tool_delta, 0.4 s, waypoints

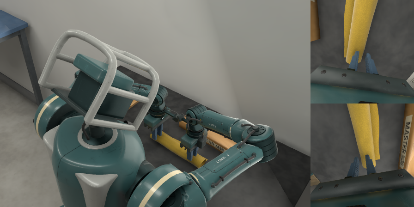R 148 998 891, -1 100 0, 65 1 76, 20. L 13 1004 1006, -1 100 1, -66 0 -75, 20. Base. Camera 1050, 0 64 77, 100 -1 0

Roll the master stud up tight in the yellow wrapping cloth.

R500499508500500500500 L500499503500500500501 B500500500
